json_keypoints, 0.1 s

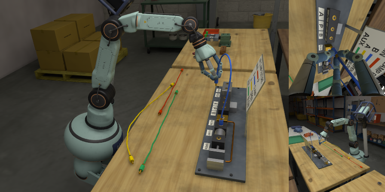R 560 -3 193, 48 -16 -87, 81 -31 50, 9, tips 0 -16 146, 10 5 146, -10 5 146. Base. Camera 639 -1170 706, -30 84 -46, 95 30 -8
{"arm": {"points": [502.6, 16.2, 296.9, 547.9, 2.0, 185.8, 571.3, -7.1, 200.3], "thumb": [0.0, -15.6, 146.1], "index": [10.2, 4.8, 145.9], "middle": [-9.6, 4.6, 145.6]}, "base": [0.0, 0.0, 0.000]}

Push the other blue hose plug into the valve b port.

{"arm": {"points": [502.0, 6.2, 241.4, 569.8, -13.2, 143.8, 584.3, -17.7, 156.9], "thumb": [0.0, -10.4, 143.8], "index": [1.3, 0.9, 141.2], "middle": [0.2, 1.3, 140.4]}, "base": [0.2, 0.0, 0.000]}
